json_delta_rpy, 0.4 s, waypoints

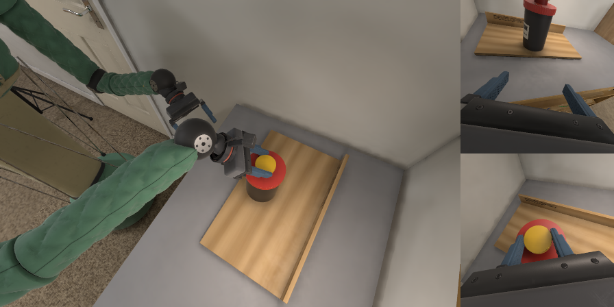R 1000 -2 199, 71 23 -67, 31 -95 0, 53. L 754 128 96, 75 -50 -44, -56 -83 0, 110. Camera 1010 -261 719, -18 45 -88, 96 26 -6

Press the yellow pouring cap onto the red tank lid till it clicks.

{"right": {"position": {"x": -0.2, "y": -0.1, "z": 1.5}, "rotation": {"roll": 0.1, "pitch": 0.1, "yaw": -0.3}, "grip": 0.39}, "left": {"position": {"x": -1.2, "y": -0.2, "z": 0.9}, "rotation": {"roll": -0.1, "pitch": -0.1, "yaw": 0.0}}}
